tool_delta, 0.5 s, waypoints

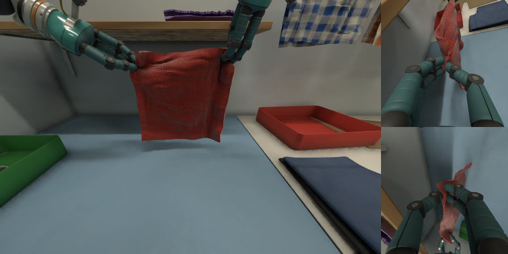R 96 -8 357, -14 87 46, 1 47 -88, 0, tips 0 -7 147, 12 8 148, -12 6 147. L -153 16 363, 81 51 29, 9 38 -92, 0, tips 0 7 146, 12 -7 147, -12 -5 147. Base. Head 0 29. Camera 288, 0 48 88, 100 0 0

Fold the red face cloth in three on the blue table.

R504515532500500500501t500513494i500490496m500492497 L471511519506500491500t500490496i500507497m500508496 B499500500 E503505
